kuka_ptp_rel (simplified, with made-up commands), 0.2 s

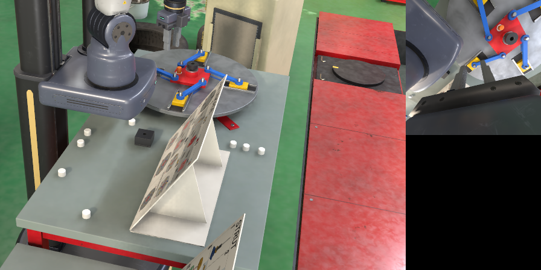R joints -49 4 129 1 47 -105, 202 171 230, -1 1 -100, 45 89 0, 35. Torso joints 584. Base. Camera 546 -1459 1011, -11 82 -56, 98 19 9

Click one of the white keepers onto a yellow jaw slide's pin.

PTP_REL {A1 14.50, A2 -1.87, A3 2.65, A4 0.32, A5 -1.27, A6 -4.70}
